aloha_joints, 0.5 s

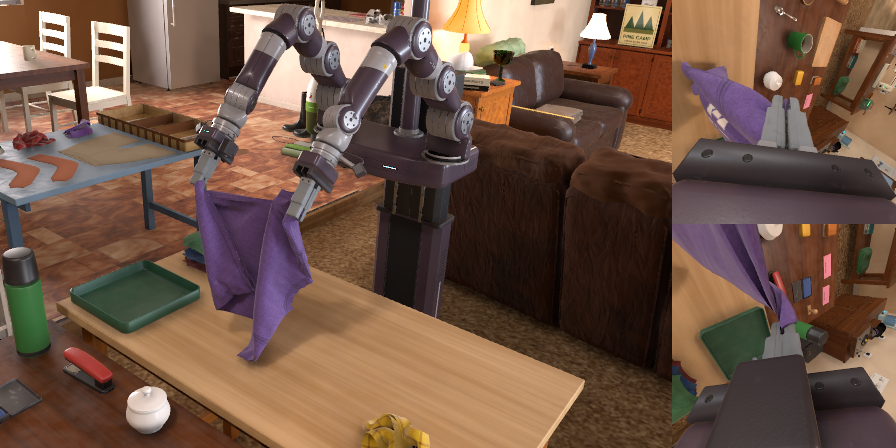R joints -6 40 -1 93 -25 7 -61, 659 -137 1185, 65 2 -76, 76 1 65, 3. L joints -4 42 -7 96 -22 8 -65, 660 161 1192, 65 1 -76, 76 0 65, 7. Torso joints 867. Base. Camera 1603 943 1711, -74 -53 -40, -60 80 5
[-0.067, 0.734, -0.116, 1.683, -0.383, 0.137, -1.139, 0.07, -0.106, 0.700, -0.017, 1.630, -0.434, 0.129, -1.071, 0.04, 0.867, 0.000, 0.000, 0.000]

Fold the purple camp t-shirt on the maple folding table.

[-0.077, 0.531, 0.080, 1.851, -0.677, 0.078, -0.831, 0.04, -0.116, 0.484, 0.206, 1.776, -0.653, 0.078, -0.833, 0.04, 0.867, 0.000, 0.000, 0.000]
